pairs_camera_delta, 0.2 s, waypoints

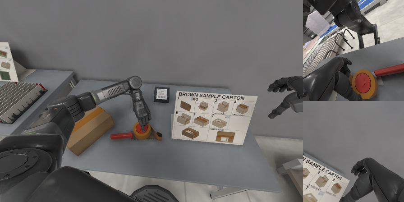R 439 -18 428, 10 25 96, 18 -96 23, 86, tips 29 -28 116, 21 72 126, 4 72 125, -13 73 122, -27 75 110. L -66 117 680, -1 69 72, -41 -66 63, 83, tips 14 17 121, 16 -109 122, 5 -53 94, -11 -51 96, -24 -61 101. Base. Head 22 46. Camera 701, 0 -69 -72

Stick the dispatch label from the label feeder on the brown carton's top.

R: position x=+0 y=+0 z=+0 grip=-1 thumb thumb_x=+0 thumb_y=-1 thumb_z=-1 index index_x=+0 index_y=-1 index_z=+0 middle middle_x=+0 middle_y=+0 middle_z=+0 ring ring_x=+0 ring_y=+0 ring_z=+0 little little_x=+0 little_y=+0 little_z=+0 | L: position x=+0 y=+0 z=+0 grip=-10 thumb thumb_x=+0 thumb_y=-5 thumb_z=+2 index index_x=-1 index_y=+3 index_z=+1 middle middle_x=+1 middle_y=+9 middle_z=-20 ring ring_x=+1 ring_y=+11 ring_z=-29 little little_x=+4 little_y=+22 little_z=-40 | base forward=+0 left=-1 turn_left=+0.0 | head pan=-0.5 tilt=+0.0
